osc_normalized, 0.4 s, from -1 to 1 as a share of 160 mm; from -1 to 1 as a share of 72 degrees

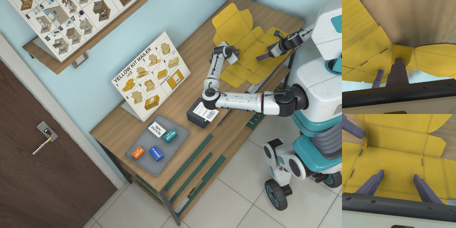R 554 20 20, 60 28 -75, 42 -91 0, 92. L 587 180 65, 41 -58 -70, 91 21 36, 0. Base. Camera -531 778 1400, 56 -6 -83, -34 -93 -15

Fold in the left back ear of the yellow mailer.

[0.000, 0.000, 0.000, 0.000, 0.000, 0.000, -0.44, -0.247, 0.350, 0.139, 0.058, -0.003, -0.072, 1.00, 0.000, 0.000, 0.000]
